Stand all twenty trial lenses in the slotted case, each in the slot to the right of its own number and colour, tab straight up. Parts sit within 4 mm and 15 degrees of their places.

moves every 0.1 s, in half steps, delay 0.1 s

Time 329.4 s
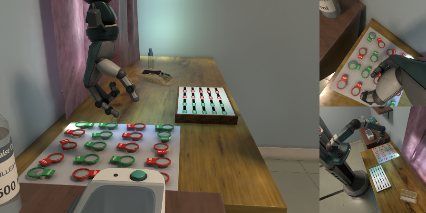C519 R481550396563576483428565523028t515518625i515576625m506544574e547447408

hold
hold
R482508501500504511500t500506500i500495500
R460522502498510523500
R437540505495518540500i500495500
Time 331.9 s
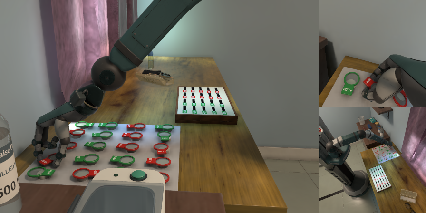C519 R438583398489595470406500533018t516524624i515569626m506543574e540478411

R511496496557424499500
R511498494554424507500
R511500494553428515500
R512502497552432521500
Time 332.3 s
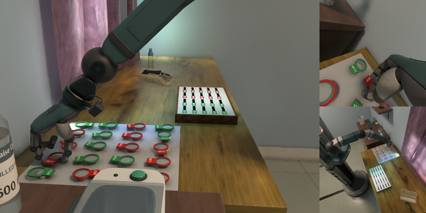C519 R441583398497599511403499477018t515524624i515569626m506543574e540477408

R512504499551438529500
R512504499550444535500
R517506501545456537500
R520506504536468538500
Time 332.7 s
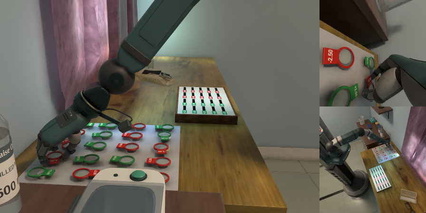C519 R442583399464585540425499434018t515524624i515569626m506543574e541472406

R523506508523480528500
R523504508513492515500
R512500503
R501500498500500500500
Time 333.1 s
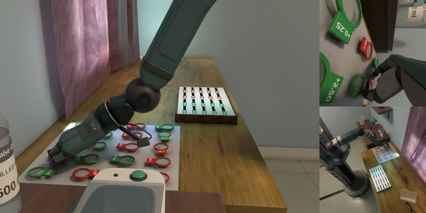C519 R446583400441566546437499422018t515524624i515569626m506543574e541472406

R497500497
R498500499
hold
hold
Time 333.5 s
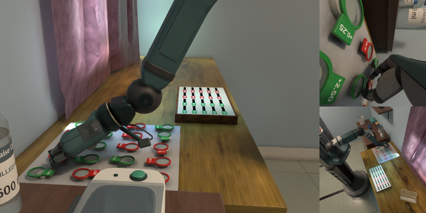C519 R446583400441566546437499422018t515524624i515569626m506543574e541472405

R501502498497500501500
R503502497497502501500t500504500i500494500
hold
R501500498t500504500i500494500
Rt500504500i500494500
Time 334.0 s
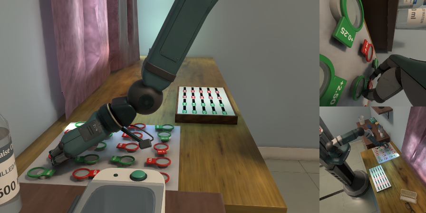C519 R446583399441567546437498423014t515526624i515566626m506543574e541472405

Rt500504500i500494500
Rt500501500i500496500
Rt501503499i501496498m500500499
Rt501508498i501492497m500500497
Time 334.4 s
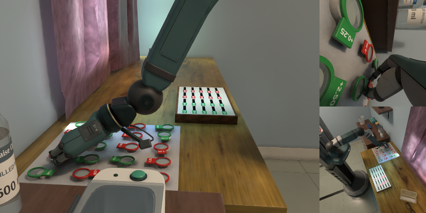C519 R446583399441567546437498422010t515528625i515562626m506543574e541472405

R500498500i501493497
R500486500t501505499i500497499m500500497
R503470503497502501500m500500497
R514438524492510499500m500500497
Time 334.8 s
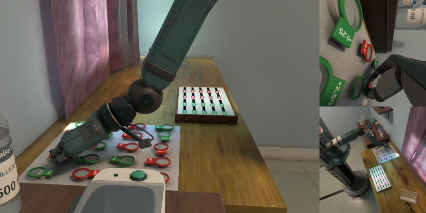C519 R446582399441567546437498422010t515528624i515561625m506544572e541471405

R526414551482520496500m500500497
R543426580471532496500i501495499m500500497
R556454606463542494500t501506499m500500497
R561474619460548497500t501507498i501493498m500500497
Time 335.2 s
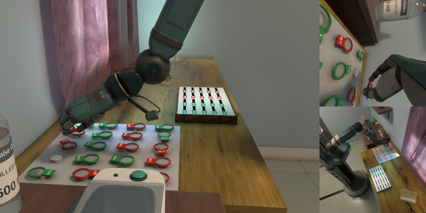C519 R452568409449574544426489433010t515528624i515561625m507544568e544454410

R563482624457550498500t501508498i501492498m500500497
R565488625459552499500t500509498i501491497
R566492626458552501500t501510498i502490497m500501498
R566496626459554504500m500501498
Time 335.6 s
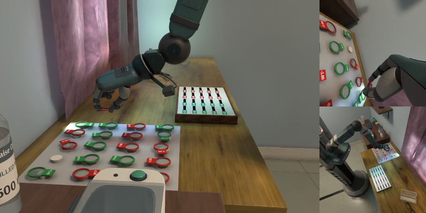C519 R467564434464587534408474470009t515528624i516561625m507544565e548444424

R566498626458556505500
R568500627459556508500i501491497
R568500627462556512500
R568500627462556512500
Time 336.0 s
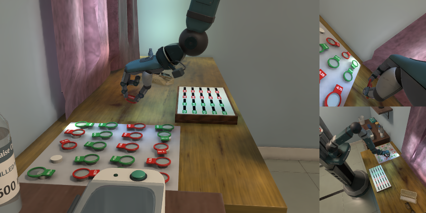C519 R482563459471594518407468519010t515529624i516561625m507545563e553440439

R571500626461558513500
R571500626464558517500
R574502625466558518500
R574502625465558519500
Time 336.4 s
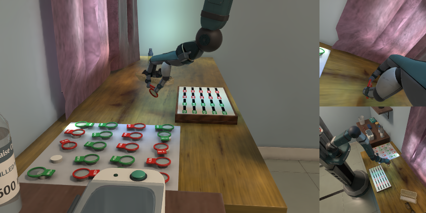C519 R496563485465594504430471565010t515529624i516561625m507545563e560439454

R574502623466558522500
R574502623470558524500
R574504623472556525500
R575506621472556525500
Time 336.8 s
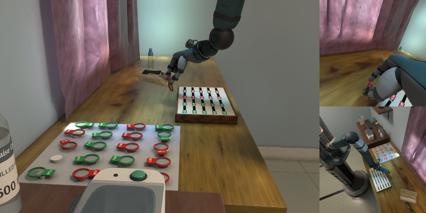C519 R511563511449586498469484594010t515529624i516561625m507545563e570441467

R573508616473554525500
R554514585482538520500
R534520550491522511500
R517514525496510505500
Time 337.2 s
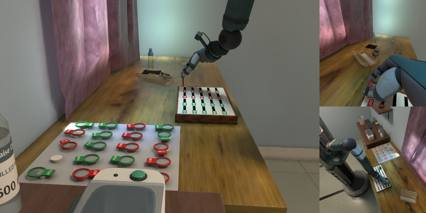C519 R524565533435576504507500600010t515529624i516561625m507545563e578445477

Rt501507498i501494498
Rt500504499i500497499m500500501
Rm500499502
Rm500499503
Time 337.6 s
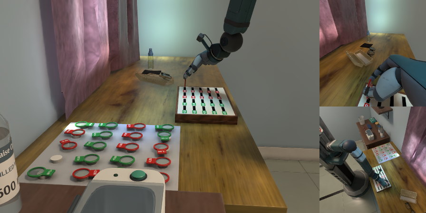C519 R527567536433574506511503599010t515529624i516561625m507545563e579447479

R501504503
R500510504
R498518504
R499524502
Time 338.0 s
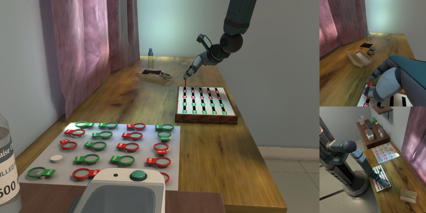C519 R527568537433574506511502599010t515529624i515562625m507544566e579448480

R500522500
R500516500t500503499m500500501
Rt500501500i500499500
R502502501t500499500i500501500m500500499
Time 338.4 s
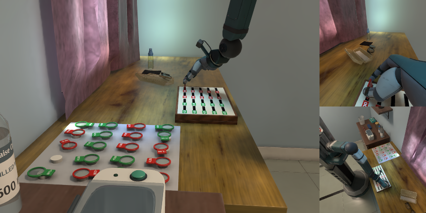C519 R526572537434574506511502599010t515528624i515562625m507544566e578452481

Rt500497500i500503500m500500499
Rt500495500i500505500
R500500500
Rt500499500i500505500m500500502
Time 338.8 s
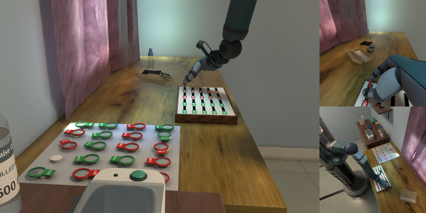C519 R526573537434574506511502599014t515526624i515565625m507544565e578452481

Rm500500504
Rm499500506
Rm499500506
Rm500500502
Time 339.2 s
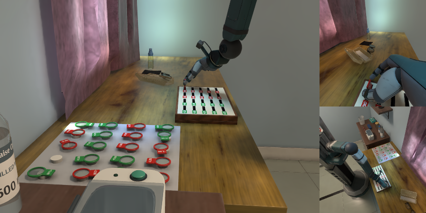C519 R526573537434574506511502599017t515524624i515569625m507544569e578452481

Rm500500502
Rm500500502
R500498500
R500492500m500500502
R500484500
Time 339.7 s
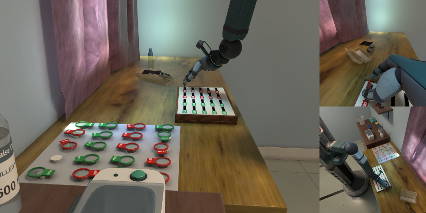C519 R526572537434574506511502599017t515524624i515570625m506543573e578452481

R500470500
R499460493t500494500i499505500
R493464462498496499500
R486476428496490498500i500505500
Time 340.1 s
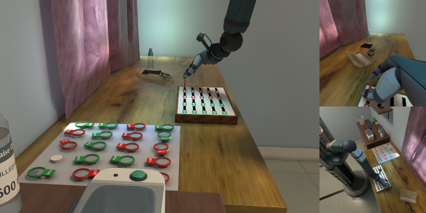C519 R526565535433574505511503599021t515522624i515572626m506543574e579447479

R479488399495484496500i500502500
R475496379495480496500
R472498371495478496500
R471500369495478496500
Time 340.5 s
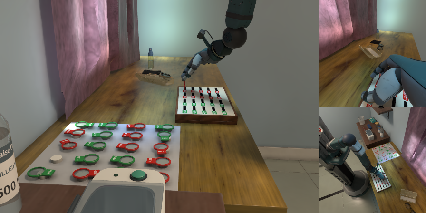C519 R522563512436576495499505600026t515519624i515575626m506543574e575439471

R472500367495476496500
R471500369495474496500
R469500368495472496500
R469500368495472496500
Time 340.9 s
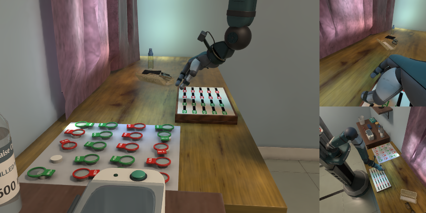C519 R517563484441578481480509598026t515519624i515575626m506543574e568435460

R469500368496470494500
R470500366496470494500
R471500364496470494500
R468498365496468494500
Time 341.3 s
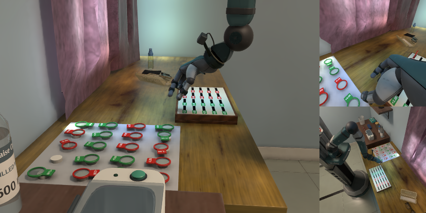C519 R511563456450580467460512591026t515519624i515575626m506543574e561432446

R469498363498468495500
R471500364498468495500
R471502364498468495500
R471504364498468495500
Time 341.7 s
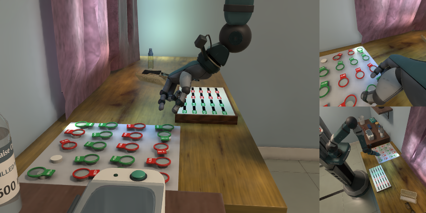C519 R505563427463581455440516578026t515519624i515575626m506543574e557430429

R470518371499470493500
R475534384499474493500
R485546425499484497500
R495548472
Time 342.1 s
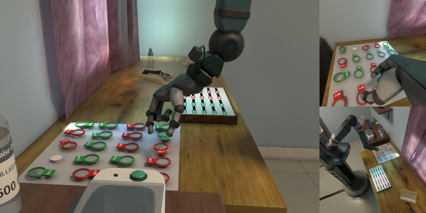C519 R500568402477582449426519565026t515519624i515575626m506543574e553434414

R499530493
hold
hold
hold
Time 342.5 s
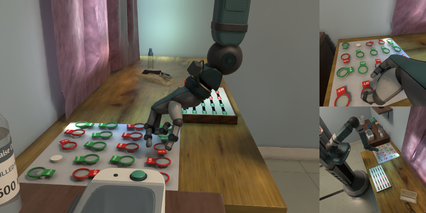C519 R500574400477582448425519564026t515519624i515575626m506543574e550440411

R499520502
R499538502
R500538500
R501526498
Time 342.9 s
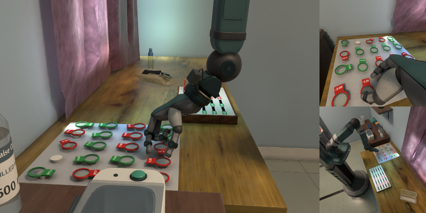C519 R500579400477582448425519564026t515519624i515575626m506543574e548444411

R500514491497500501500
R497504481495500506500
R500504476497496521500
R505508478504488530500
